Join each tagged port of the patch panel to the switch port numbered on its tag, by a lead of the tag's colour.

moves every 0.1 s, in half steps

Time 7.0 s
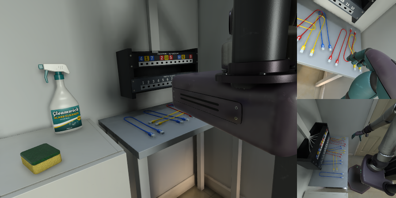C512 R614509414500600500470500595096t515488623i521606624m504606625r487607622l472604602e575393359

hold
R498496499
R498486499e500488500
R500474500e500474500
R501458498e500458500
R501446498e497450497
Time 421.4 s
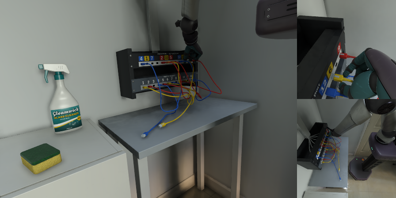C512 R559494482470578555588500548004t514533623i516562625m507543570r490540563l479539557e544390381

R508498488523508510500m500500502r500500502l500500502e415598418
R508496491m500500502r500500502e445570444
Rm500500502r500500502l500500502e473538471
Rt500499500m500500502r500500502
hold
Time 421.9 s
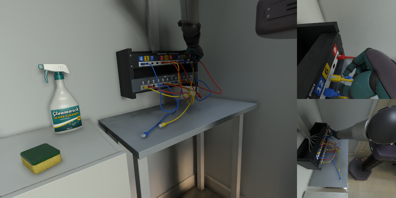C512 R560494481468571563589499545007t515531624i516563625m507543573r490541565l479539559e532403369

hold
Rt500504500i500496500
hold
Rt500504500i500496500
Rt500504500i500495500
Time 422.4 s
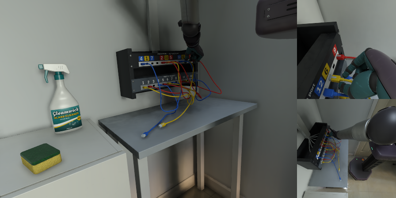C512 R560494481468571563589499545001t515535624i516559625m507543574r490540566l479539559e532403369

Rt500504500
Rt500504500i501495500
Rt500504500i501495500
Rt500505498i501494498
Rt501515495i502485494m500500498r500500497l500500498
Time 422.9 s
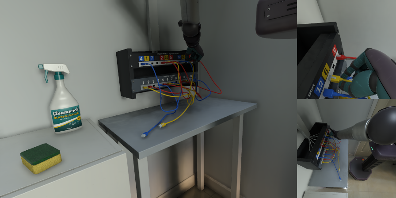C512 R560494481469571563589499545000t515538624i516555626m507543574r490540566l479539559e532403369

Rt502523491i504477490m500500497
R503500500m500500497r500500497l501500497
R496498505t502522491i504477490m500500497r500500497
R491498511i504477489m500500497r500500497l501501498
R485496517t503524489i505475488m500500497r500500497l501501498
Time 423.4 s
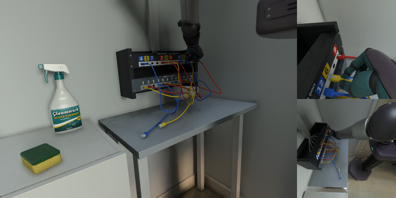C512 R559494481469571563589499545000t515539624i517555626m507543569r490540561l479540555e533401371

R483494522t503527488i505472486m500500497r500500497l500500498
R479494524t504528487i505471485m500500497l500500498
R479494524m500500497r500501497l500500498
R476496524m500500497l500501498
R473496527
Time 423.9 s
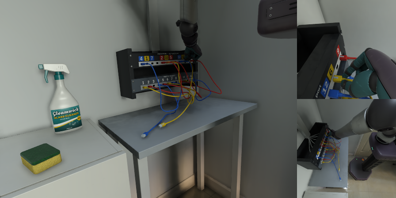C512 R558493482470571563590499544000t512541623i516556626m507543565r490541558l479540553e537396376

Rm500501498r499501498l500501499
R478500526t507525488i506470485
R484502518t506517493i504478490m500500502r500500501l500500501
R492502509t504501499i501494497m500499507r500499506l500499503e477528477
R501502498t504490501i499505499m500499506l501498507e468538464
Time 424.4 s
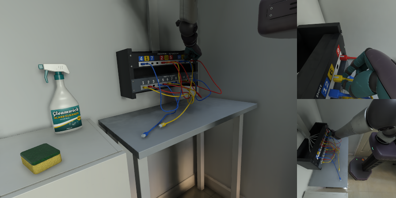C512 R558493482470571563590499544000t512541623i516558626m507543568r490541560l478540554e538396376

R509504492t504488501i499507499e465542458
R509502492t503488502i499507500m500500502r500500502
R509500492t501494501i499505500m500500502r500500502l500500502
Ri500501500r500500502
Rm499500502r500500502
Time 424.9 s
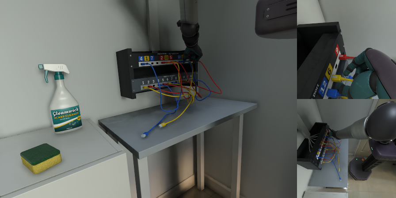C512 R559493482469571563589499545008t516530624i515564625m507543572r490541564l479539559e533401371

Ri500499500m499500502r500500502
Rm500500502
Ri500499500m500500502
Rt499499500
R506500500
hold
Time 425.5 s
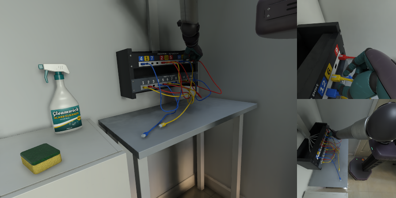C512 R559493481468571563589499545008t516530624i515563625m506543574r490541566l479539559e533401371

hold
hold
Rt499499500
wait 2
R512480486t499500500
R518462473t498501501e509470471
R520460462500494500500t499501500e528442480
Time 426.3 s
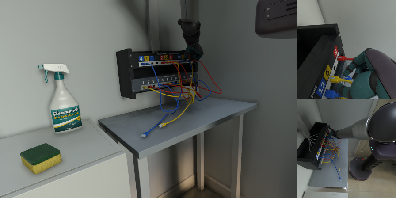C512 R560491480469571563589499545009t514529624i515563625m506543574r490541566l479539559e533400369

R514472457498488499500t501501500e548422503
R506484457498482499500
R499488456498478499500t501500500
R491500447500470497500
R477518429498454496500
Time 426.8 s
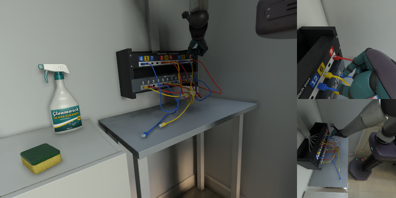C512 R561487472464572559585499553008t515530625i515563625m506543574r490541566l479539559e545384371

R465538416498438493500t500498500i500502500
R452556407497426492500
R444568403497420492500
R440578402497418492500e494542567
R440584402499416492500
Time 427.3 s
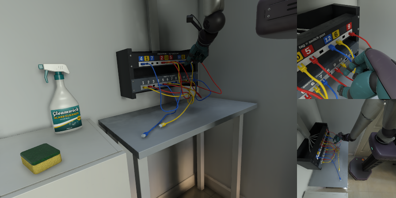C512 R551498453445576536549495587011t515528625i516565625m506543575r490541566l479539559e553381384

R440590405499416492500
R442592406502418491500
R440594410502418491500
R439596415505420491500e447612530
R441598419505420491500e446616516
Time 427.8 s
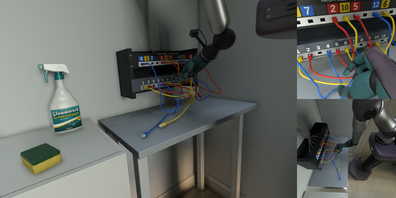C512 R538516433439579503495492600011t515528625i516565625m506543575r490541566l479539559e544399393

R440596423507424492500
R443594429508428494500
R446588434508436497500
R452582439508442497500
R458578447505454497500e471582482
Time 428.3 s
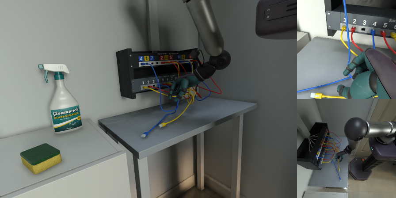C512 R526535418447582479448488585011t515528625i516565625m506543575r490541566l479539559e535419393

R465574458504464498500
R470568468503476500500
R479562479
R488546487
R495528493500498500500
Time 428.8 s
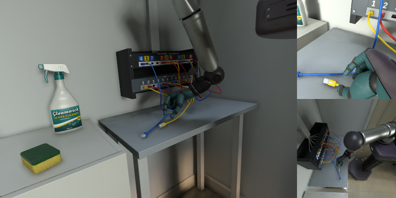C512 R521549411452583472435487575011t515528625i516565625m506543575r490541566l479539559e532433392

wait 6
R500498500
hold
hold
hold
R488504489497500497500
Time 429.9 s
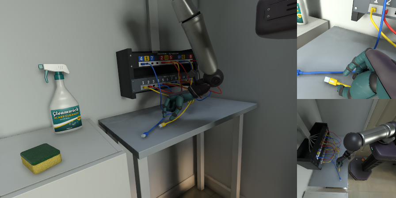C512 R520550411452583472434487574011t515528625i516565625m506543575r490541566l479539559e532434392

R473510479495500493500
R469520475495500493500e487498472
R475524480
R486526488497500497500
R494524495
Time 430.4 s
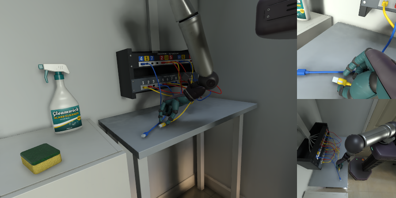C512 R515554407455584470434492575011t515528625i516565625m506543575r490541566l479539559e530434388

R498518499
hold
R503504500
R501504498t499499500
Rt499505500i500496500
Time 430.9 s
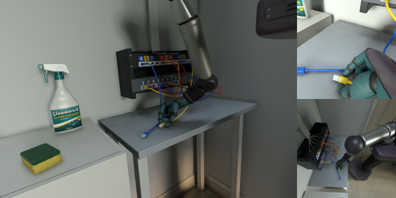C512 R515556407455584469434492575010t516529624i516565625m506543575r490541566l479539559e530436389

hold
Ri500496500
Rt498505500i500495500
Ri500495500
Rt498503499i500497499
